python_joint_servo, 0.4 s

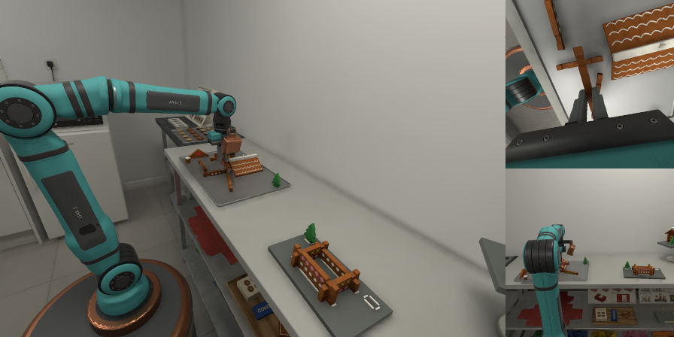R joints 14 -14 111 1 83 97, 500 -105 97, 0 1 -100, 93 -36 0, 11. Camera -132 -738 473, 73 54 -42, 62 -79 5
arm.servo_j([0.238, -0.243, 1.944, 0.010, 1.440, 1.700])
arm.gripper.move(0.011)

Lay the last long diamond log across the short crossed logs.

arm.servo_j([0.506, -0.230, 1.914, 0.003, 1.453, 1.450])
arm.gripper.move(0.000)
